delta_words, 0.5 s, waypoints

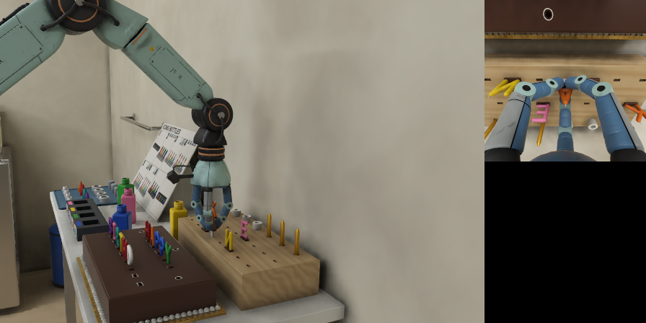R -68 325 1025, -1 100 0, 7 0 100, 6, tips 0 -11 146, 9 3 145, -11 6 147. Base. Camera 433, 0 17 98, 100 -2 0

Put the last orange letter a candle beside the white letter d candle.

R left 19 up 60 near 28 close 6t500503499i496499498m507496497 B500500500
